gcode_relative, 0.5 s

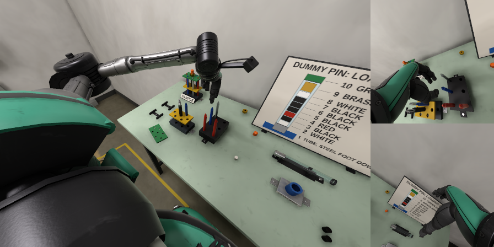R 565 -89 1313, 0 0 -100, 100 0 0, 96, tips 15 -12 123, 21 106 124, 4 106 125, -13 107 122, -28 104 102. L 482 232 1040, 1 0 -100, -94 -34 -1, 23, tips 15 -28 124, 24 -66 125, 6 -66 125, -10 -40 66, -22 -39 59. Base. Head 39 43. Camera 103 51 1335, 51 46 -73, 62 -78 -6

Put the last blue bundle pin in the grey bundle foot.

T2 G91 G1 X1.6 Y-3.5 Z-18.4 A-0.1 B0.2 C0.7 S22.9
